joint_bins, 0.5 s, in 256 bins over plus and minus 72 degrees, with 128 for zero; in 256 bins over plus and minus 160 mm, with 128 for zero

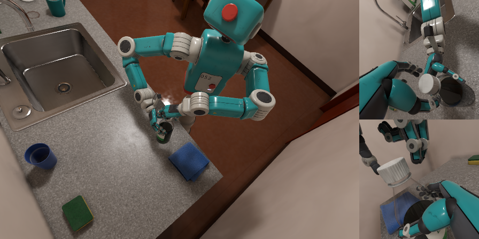R joints -27 66 -10 123 25 9 102, 278 -139 113, 21 94 -25, 98 -22 1, 58, tips 4 -6 81, 16 63 84, 3 61 84, -8 63 81, -18 61 71. L joints 100 2 -96 89 104 -49 -12, 273 -144 182, 0 0 -100, 9 100 0, 46, tips 10 -3 82, 16 -59 82, 5 -59 83, -6 -26 43, -14 -26 39. Torso joints 471. Camera 643 -200 787, -52 14 -85, -11 97 22

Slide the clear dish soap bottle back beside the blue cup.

116 89 146 143 117 97 114 175 132 128 129 128 128 128 128 128 128 127 128 129 127 128 129 152 122 108 148 83 137 237 185 128 128 128 128 128 128 128 128 128 128 128 128 128 128 128 128
